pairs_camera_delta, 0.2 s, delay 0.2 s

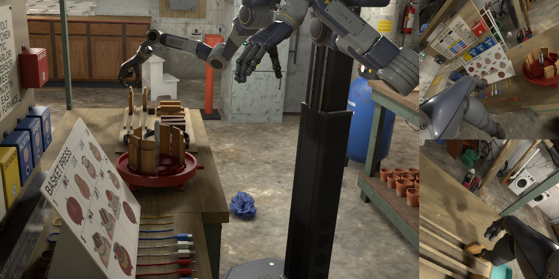R -350 -241 2041, -3 94 34, -100 0 -9, 24, tips 15 27 124, 24 66 126, 7 66 125, -10 40 66, -22 39 60. L 125 -162 1167, -4 94 34, 90 -11 42, 96, tips 15 12 123, 21 -106 124, 4 -106 125, -13 -107 122, -28 -104 102. Base. Camera 621, 4 -94 -34

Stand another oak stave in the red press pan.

R: position x=+0 y=+11 z=+2 rotation rx=-0.1 ry=-0.1 rz=-0.1 grip=-10 thumb thumb_x=+0 thumb_y=+6 thumb_z=+0 index index_x=+0 index_y=-5 index_z=+0 middle middle_x=+0 middle_y=-5 middle_z=+0 little little_x=+0 little_y=+0 little_z=+0 | L: position x=+0 y=+0 z=+0 | base forward=+0 left=+0 turn_left=+0.0
